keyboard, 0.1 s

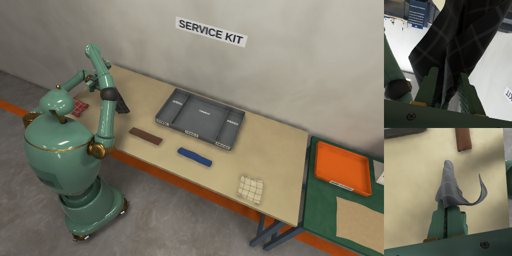R -466 950 1101, 25 96 -8, -32 0 -95, 2. L -510 1035 1119, 85 11 -51, 51 0 86, 31. Base. Camera 1287, 5 78 62, 100 -7 0

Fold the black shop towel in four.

R> x1 L> f1
